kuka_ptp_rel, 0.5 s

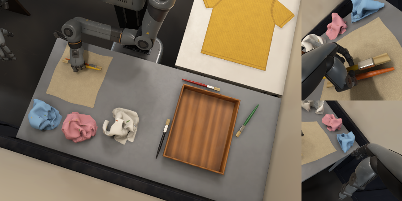R joints -19 39 28 132 64 -85 -17, 407 -409 202, 0 0 -100, 91 42 0, 96, tips 17 -13 122, 29 106 123, 6 107 125, -18 107 121. L joints 21 -3 -81 87 -17 -102 102, 353 -148 21, 1 1 -100, -95 -32 -1, 3, tips 17 -31 107, 25 -56 109, 6 -45 65, -13 -42 58. Torso joints 720. Base. Camera 647 347 1165, -19 -6 -98, -30 95 0

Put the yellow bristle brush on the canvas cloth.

R: PTP_REL {A1 -0.05, A2 -0.03, A3 0.02, A4 0.03, A5 0.00, A6 0.02, A7 -0.03}
L: PTP_REL {A1 2.68, A2 1.30, A3 -2.34, A4 -0.20, A5 3.34, A6 0.62, A7 2.97}
L: GRIP(0.0)
L: SET_index({index_x -0.1, index_y 0.7, index_z -1.4})
